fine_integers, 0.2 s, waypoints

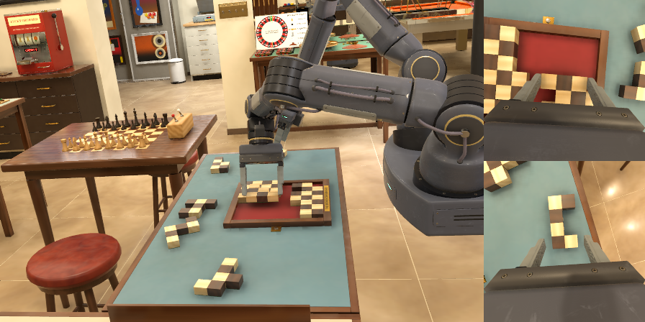R 467 -415 58, 38 -9 -92, -24 -97 0, 69. L 488 -29 47, 1 46 -89, 100 0 1, 82. Base. Camera 325 1136 550, 17 -93 -33, -99 -14 -10
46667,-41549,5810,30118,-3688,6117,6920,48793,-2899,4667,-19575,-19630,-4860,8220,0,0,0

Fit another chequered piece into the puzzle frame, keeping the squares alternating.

46605,-41527,4092,30120,-3697,6108,6920,48706,-2947,3877,-19621,-19668,-4791,7270,8,4,3
